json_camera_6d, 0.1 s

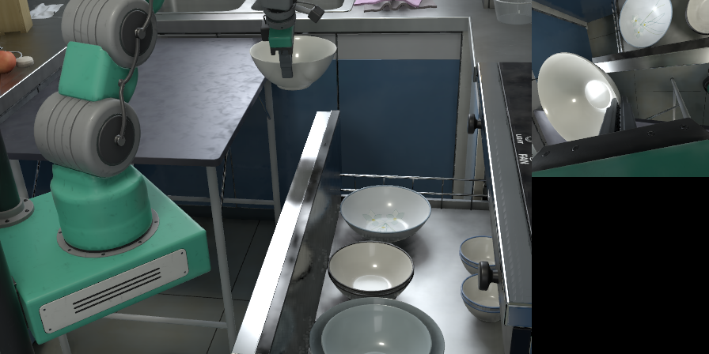R 49 -242 1631, 11 62 77, -8 78 -62, 4. Camera 1011, -7 -87 -48
{"arm": {"position": [0.049, -0.242, 1.631], "rotation": [0.991, -0.010, -0.135, -0.076, 0.782, -0.618], "gripper": 0.004}}

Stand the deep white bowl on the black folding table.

{"arm": {"position": [0.002, -0.263, 1.656], "rotation": [0.992, -0.011, -0.128, -0.068, 0.795, -0.603], "gripper": 0.000}}
